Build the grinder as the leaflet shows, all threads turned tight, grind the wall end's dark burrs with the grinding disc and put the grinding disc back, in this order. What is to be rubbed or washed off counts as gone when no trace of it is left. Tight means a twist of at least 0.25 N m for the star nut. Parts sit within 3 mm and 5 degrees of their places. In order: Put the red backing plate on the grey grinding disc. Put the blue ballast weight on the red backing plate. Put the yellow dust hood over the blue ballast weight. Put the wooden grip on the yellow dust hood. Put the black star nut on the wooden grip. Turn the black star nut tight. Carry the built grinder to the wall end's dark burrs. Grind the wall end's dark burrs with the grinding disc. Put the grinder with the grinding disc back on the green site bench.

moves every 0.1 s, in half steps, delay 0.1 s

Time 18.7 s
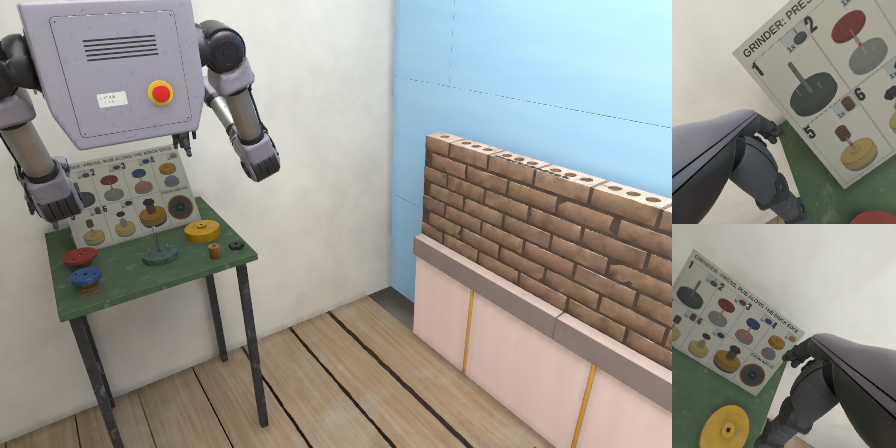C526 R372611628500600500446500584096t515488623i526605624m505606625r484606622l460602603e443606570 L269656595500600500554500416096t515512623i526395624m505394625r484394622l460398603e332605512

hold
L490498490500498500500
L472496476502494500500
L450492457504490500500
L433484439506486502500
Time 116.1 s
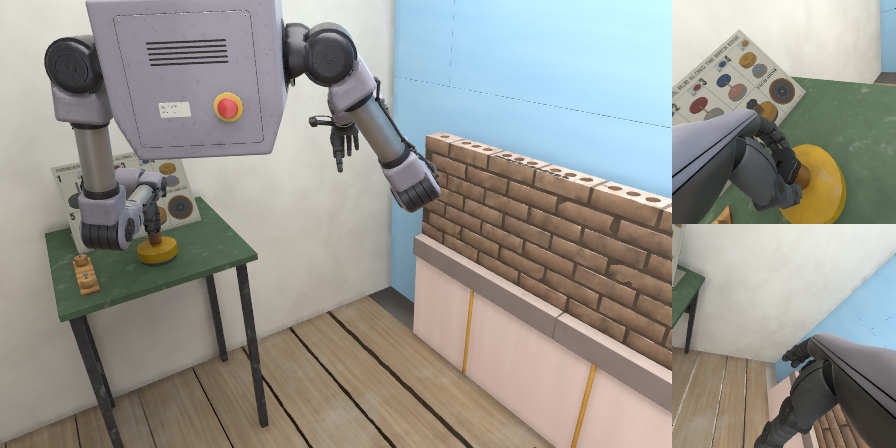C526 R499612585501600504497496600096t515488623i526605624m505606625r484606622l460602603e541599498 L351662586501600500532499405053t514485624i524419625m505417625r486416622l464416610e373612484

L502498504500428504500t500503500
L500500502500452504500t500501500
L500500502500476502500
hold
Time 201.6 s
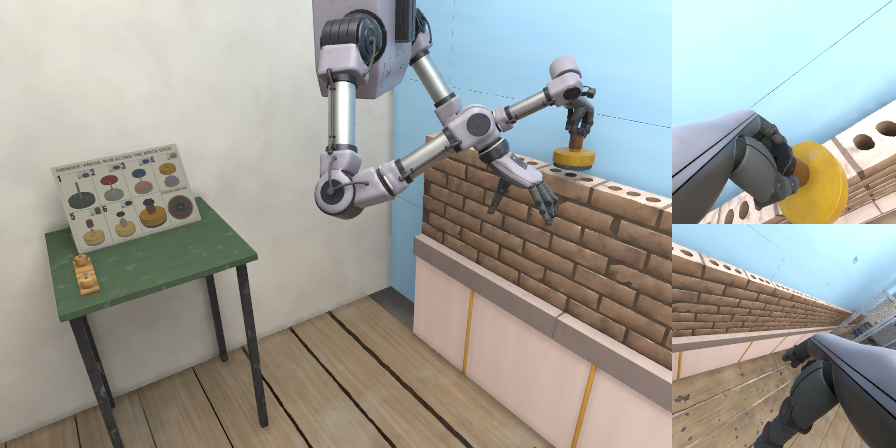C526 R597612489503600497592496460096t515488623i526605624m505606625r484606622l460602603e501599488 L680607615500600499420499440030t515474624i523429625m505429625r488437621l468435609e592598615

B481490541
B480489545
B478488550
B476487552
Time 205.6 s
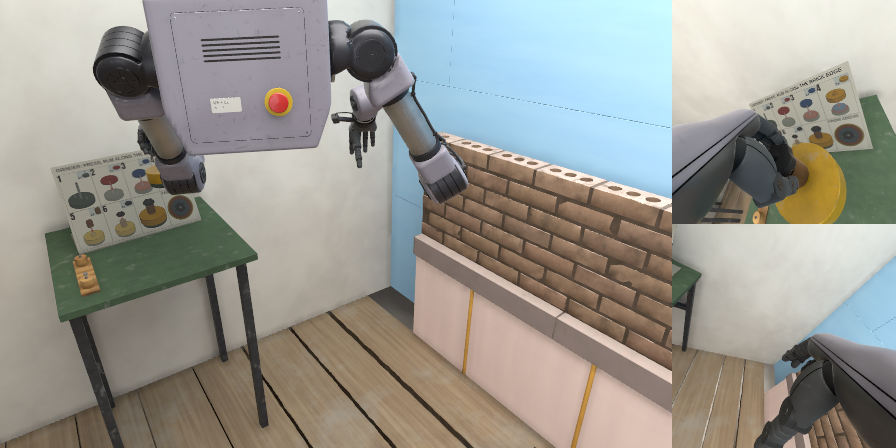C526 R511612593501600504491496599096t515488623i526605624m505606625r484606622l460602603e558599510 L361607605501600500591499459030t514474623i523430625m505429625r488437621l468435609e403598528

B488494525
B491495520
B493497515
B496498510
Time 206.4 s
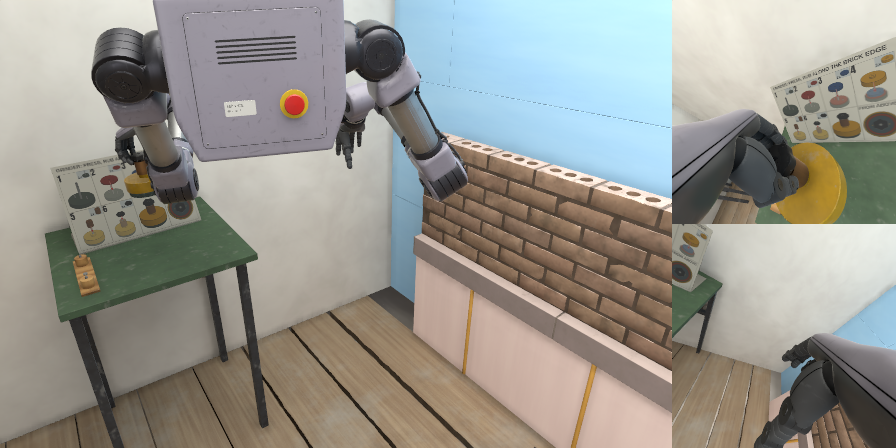C526 R503612592501600504481496598096t515488623i526605624m505606625r484606622l460602603e559599513 L353607589501600500595500468030t514474623i523430625m505429625r488437621l468435609e402598516

hold
L498504500500512500500
L498520500500522500500
L498530498500528500500
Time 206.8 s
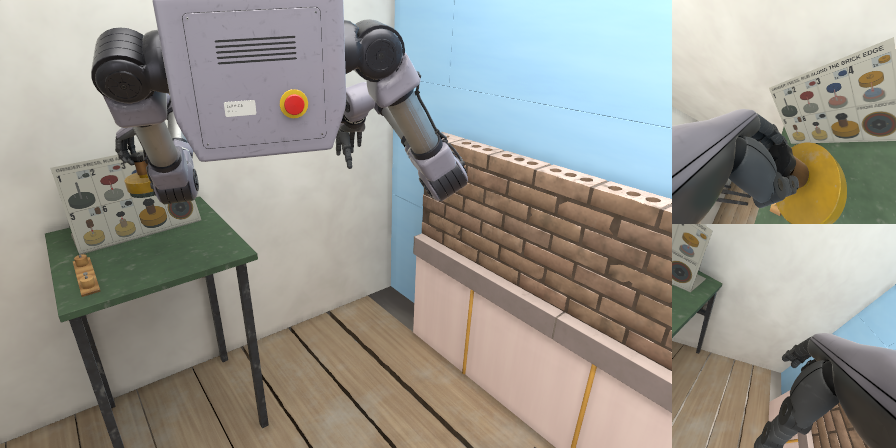C526 R503612592501600504481496598096t515488623i526605624m505606625r484606622l460602603e559599513 L353608589501600500594499465030t514474623i523430625m505429625r488437621l468435609e402599515

L498534500500534500500
L496534500500536500500
L496534500500534500500t505464486r500504499
L498534500502534500500
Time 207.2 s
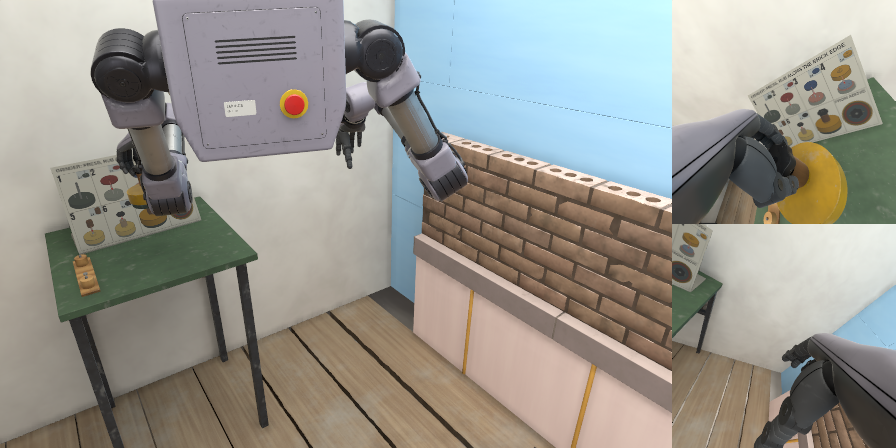C526 R503612592500600504481496598096t515488623i526605624m505606625r484606622l460602603e559599513 L352617589501600499582499443030t514474623i523430625m505429625r488437621l468435609e399603507

L498536500502536500500
L496534498500534500500r500502499
L496534498500534500500
L496534500502534500500
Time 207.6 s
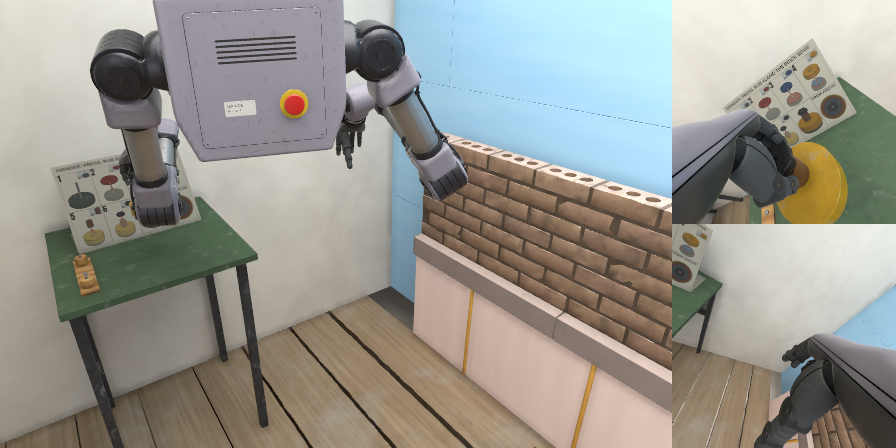C526 R503612592500600504481496598096t515488623i526605624m505606625r484606622l460602603e559599513 L352628588500600499561499421030t515474624i523430625m505429625r488437621l468435609e394606497

L496534500502534500500r500504499
L496536500500536500500
L496536500500536500500
L498534500502534500500i498524492r500502499
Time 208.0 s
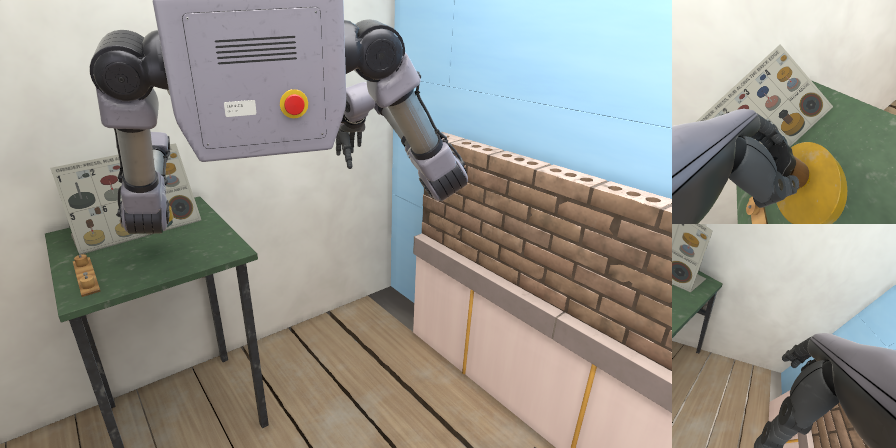C526 R503612592500600504481496598096t515488623i526605624m505606625r484606622l460602603e559599513 L352637588500600499541499409030t515474624i523430625m505429625r488437621l468435609e390607493

L498534500502534500500
L496534500500534498500
L496534500500534498500
L496530502500534500500r500504499
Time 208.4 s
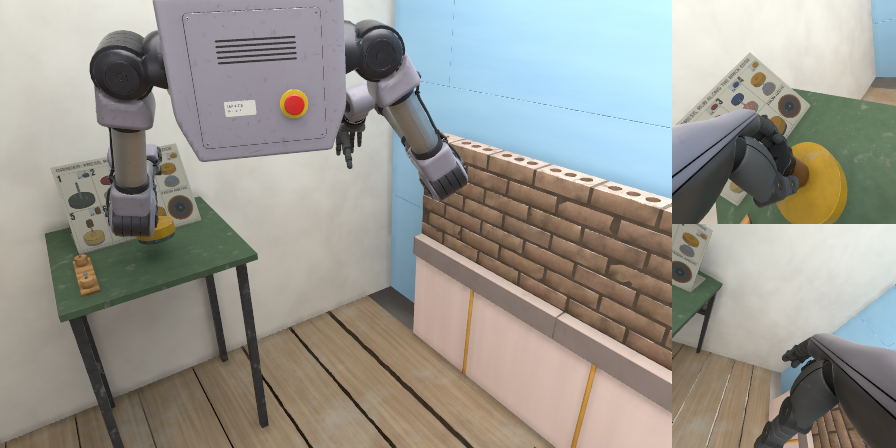C526 R503612592501600504481496598096t515488623i526605624m505606625r484606622l460602603e559599513 L352647587500600499515499401030t515474624i523430625m505429625r488437621l468435609e385607490

L498532502500534500500
L498532502502534500500
L498528502502534500500r500502499
L498520502500528500500
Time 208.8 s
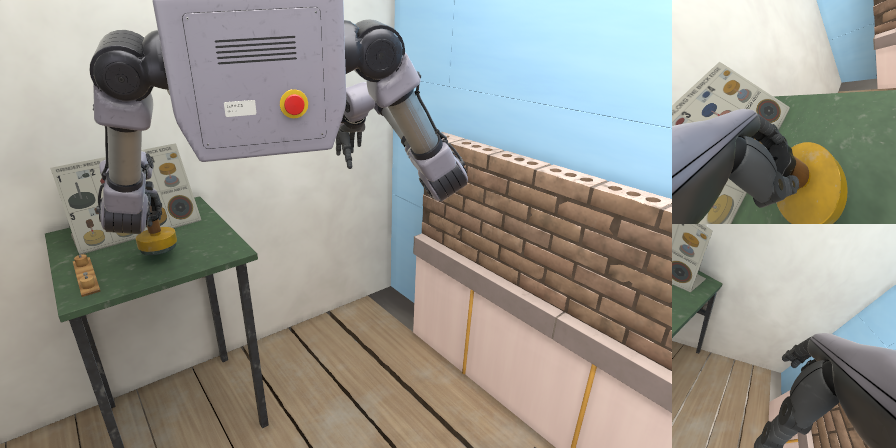C526 R503612592501600504481496598096t515488623i526605624m505606625r484606622l460602603e559599513 L351656587500600500489500401030t515474624i523430625m505429625r488437621l468435609e380605491

L498514502500520500500
L498510502500510500500
L498510502r500504499
L500510502
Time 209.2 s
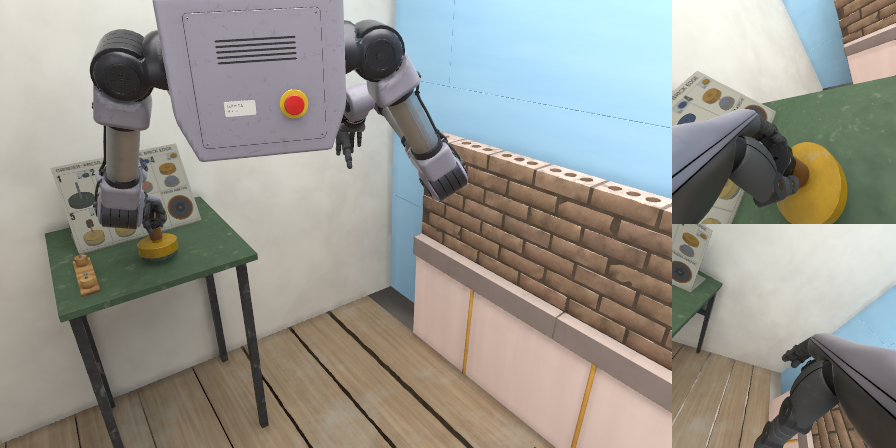C526 R503612592501600504481496598096t515488623i526605624m505606625r484606622l460602603e559599513 L351662587500600500473500404030t515474624i523430625m505429625r488437621l468435609e378603493

L500514502t504472491i499519495m500513496r500503499
L498510502t501490498i500506499m500504499r500500499
Lt499499500i500499500m500499501r500498500
Lt498499499i500498500m500498500r500497501l500499500
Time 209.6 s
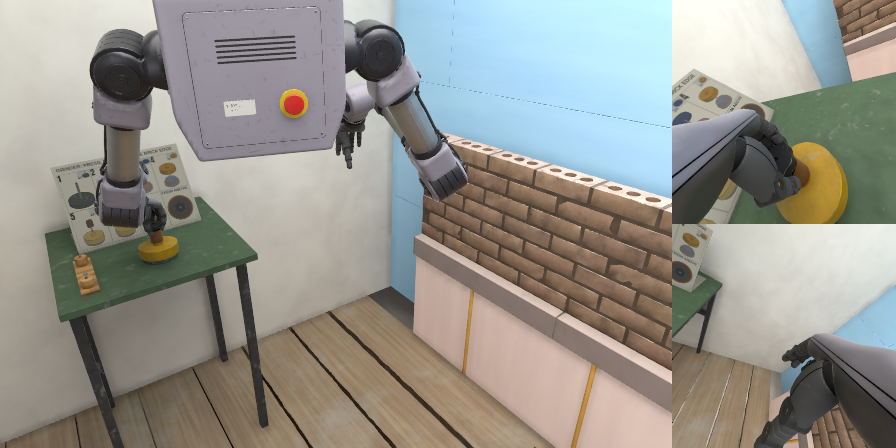C526 R503612592500600504481496598096t515488623i526605624m505606625r484606622l460602603e559599513 L351664587500600500473500404031t516476624i522431625m505430625r488439621l468435609e379603494

Lt498498499i500498500m500497500r500497501l500498500
Lt499497499i500498500m500497500
Lt499498499i500496500m500496500r500496500l499496500
Lt499503499i501493500m500493500r499491500l498492500
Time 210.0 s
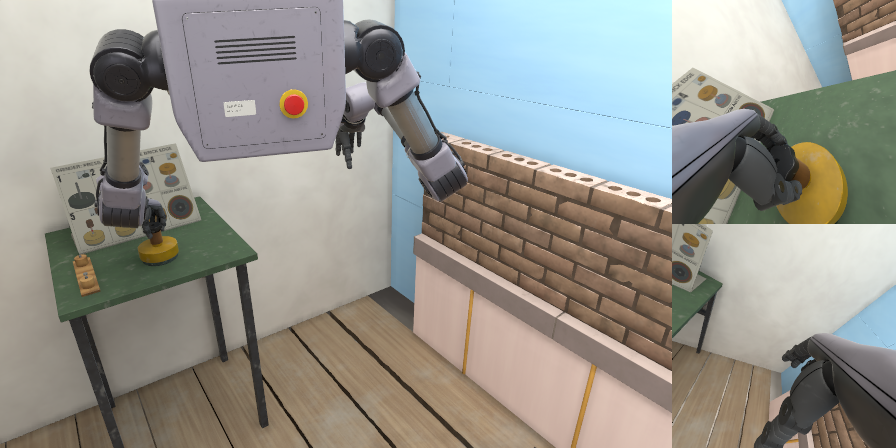C526 R503612592500600504481496598096t515488623i526605624m505606625r484606622l460602603e559599513 L351665587500600500473500404038t516481624i523429625m505428625r488435621l468433609e379603494

Lt499506500i501490500m500491500r499485500l497487500
Lt498510500i501489500m500489500r499484500l497486500
Lt499510500m500493500l498492500
Lt500505500i500497500m500497500l499495500
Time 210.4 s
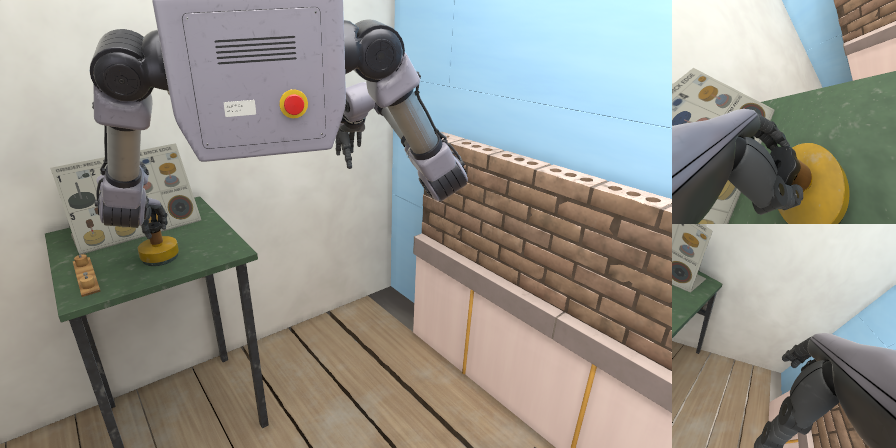C526 R503612592500600504481496598096t515488623i526605624m505606625r484606622l460602603e559599513 L351664588500600500473500404054t515487624i524419625m505418625r486421621l465421610e379603494

Lt500500501r500498500
Lm500501500
hold
Lt500499500
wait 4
L502500498
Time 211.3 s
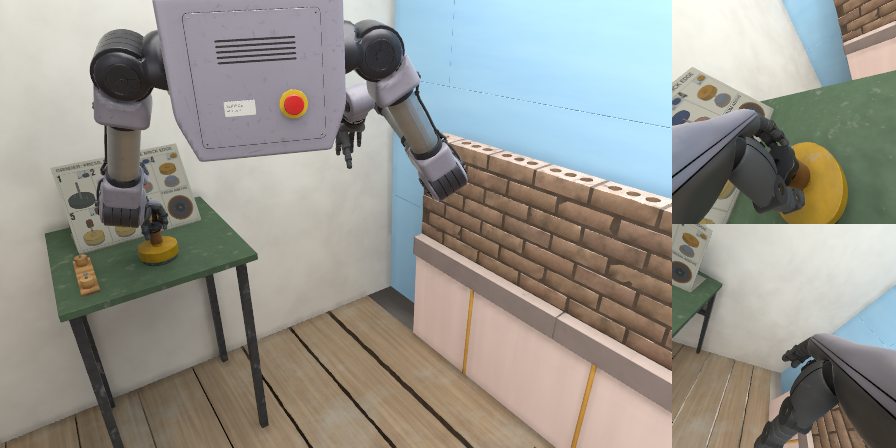C526 R503612592500600504481496598096t515488623i526605624m505606625r484606622l460602603e559599513 L351665587500600500473500404060t515491625i524416625m505416625r486416621l464416610e379603494

hold
L500500498
hold
hold
L500486500t500502500i500498500m500498500r500498500l500498500
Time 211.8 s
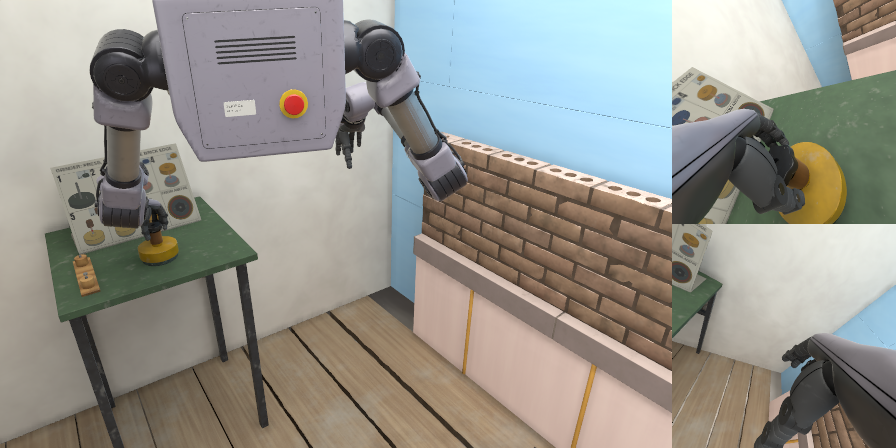C526 R503612592500600504481496598096t515488623i526605624m505606625r484606622l460602603e559599513 L351665587500600500473500404060t515491625i524416625m505416625r486416621l464416610e379603494

L500470500t500506500i500495500m500495500r499494500l499495499
L500454500t500509500i501492500m500491500r499491500l499493498
L500444498t500508500i501492500m500492500r499492500l499493498
L502434492
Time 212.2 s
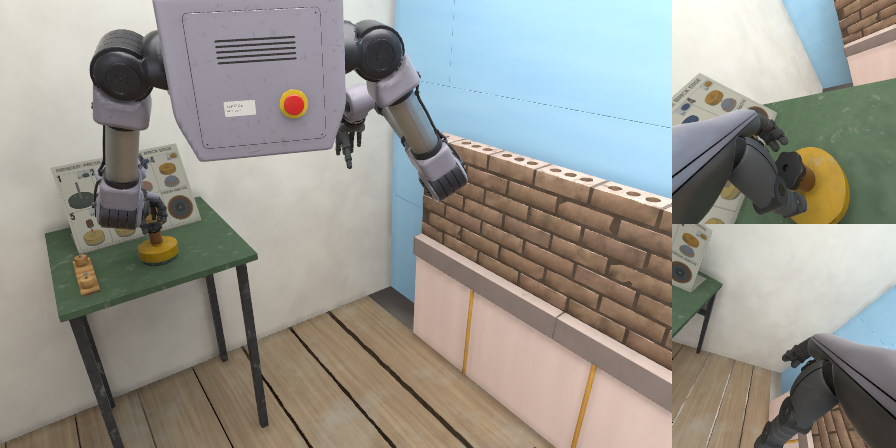C526 R503612592500600504481496598096t515488623i526605624m505606625r484606622l460602603e559599513 L351657587500600500473500404073t515497625i524409625m505409625r485409622l463410608e378603492

L504432482l500499500
L506436470l500501500
L508442460l500501500
L506454464l500499500
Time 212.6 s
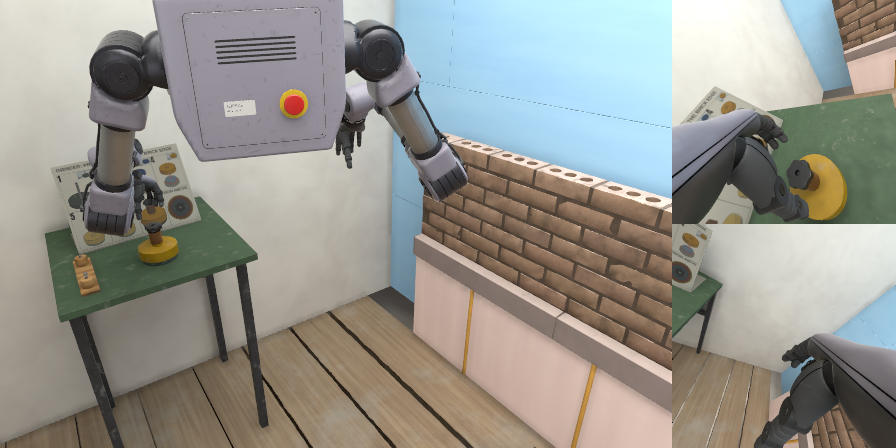C526 R503612592500600504481496598096t515488623i526605624m505606625r484606622l460602603e559599513 L352642582500600500473500404079t514500625i525406625m505406625r485406621l463409608e374604486

L504470474
L502484488
hold
hold
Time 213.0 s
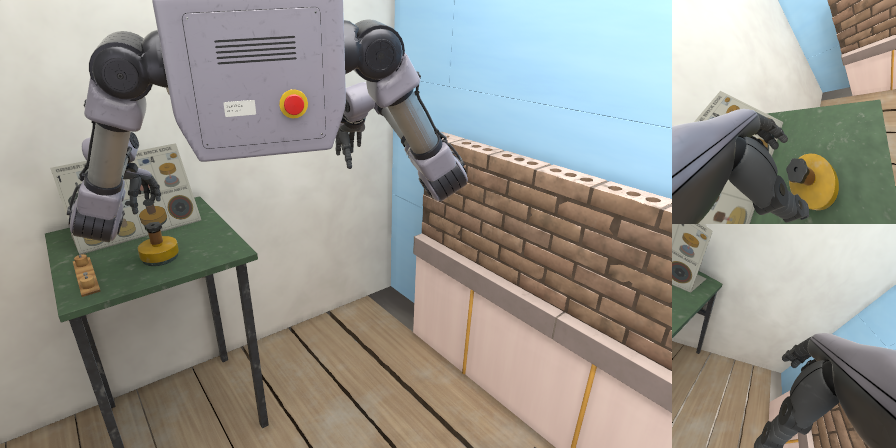C526 R503612592500600504481496598096t515488623i526605624m505606625r484606622l460602603e559599513 L353637577500600500473500404080t514500625i525406625m505406625r485406621l462407608e371603480

hold
hold
hold
hold
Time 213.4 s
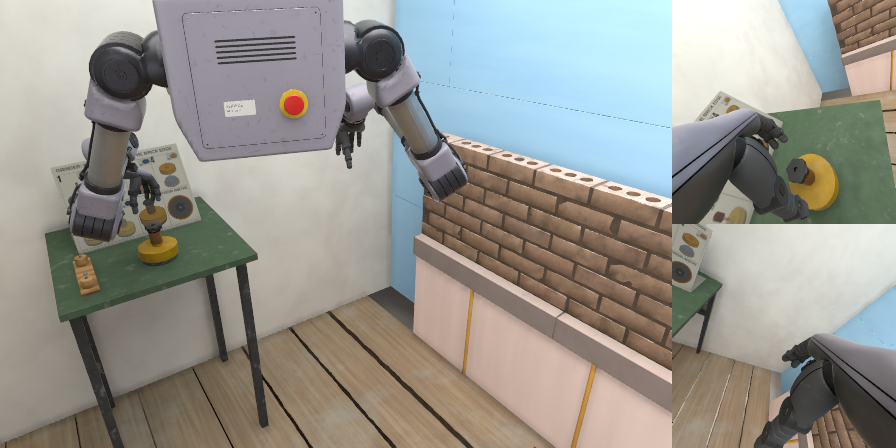C526 R503612592500600504481496598096t515488623i526605624m505606625r484606622l460602603e559599513 L353637577500600500473500404080t514500625i525406625m505406625r485406621l462407607e371603480

hold
hold
hold
hold
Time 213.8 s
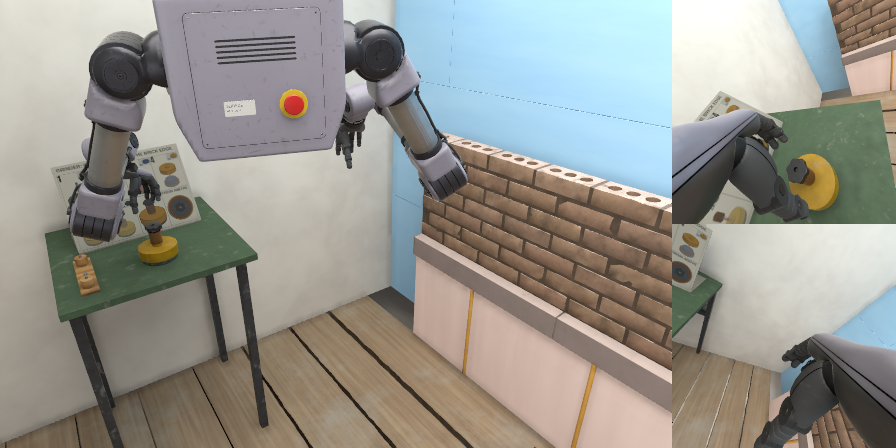C526 R503612592500600504481496598096t515488623i526605624m505606625r484606622l460602603e559599513 L353637577500600500473500404080t514500625i525406625m505406625r485406621l462407607e371603480

done
